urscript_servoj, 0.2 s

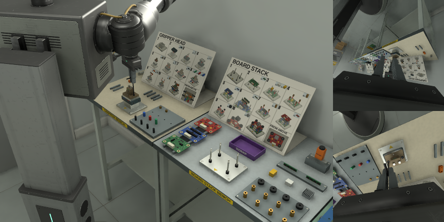R joints 99 8 -130 100 -51 3 -138, 488 -107 1025, 0 0 -100, 67 75 0, 4. L joints 62 75 -76 116 -53 23 43, 399 309 1107, 0 -71 -71, 100 0 0, 22. Torso joints 929. Base. Camera -860 -622 1774, 81 21 -54, 24 -97 -1
servoj([1.7322, 0.1366, -2.2606, 1.7463, -0.8872, 0.0521, -2.4131]) # right
rq_move(245) # right
servoj([1.0823, 1.3063, -1.3207, 2.0244, -0.9164, 0.4010, 0.7423]) # left
rq_move(205) # left
set_torso([0.929])
set_base([0.000, 0.000, 0.0000])

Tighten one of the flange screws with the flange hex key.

servoj([1.7322, 0.1365, -2.2603, 1.7461, -0.8873, 0.0526, -2.4114]) # right
rq_move(255) # right
set_base([0.000, 0.000, -0.0001])
